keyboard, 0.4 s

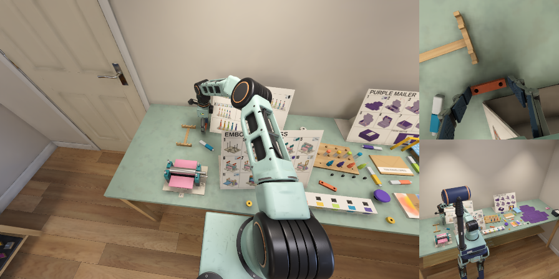R -29 732 655, 1 100 1, 17 -1 99, 85. Base. Head 6 53. Camera 754, 0 80 60, 100 0 0

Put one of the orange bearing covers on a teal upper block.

> s1 x18
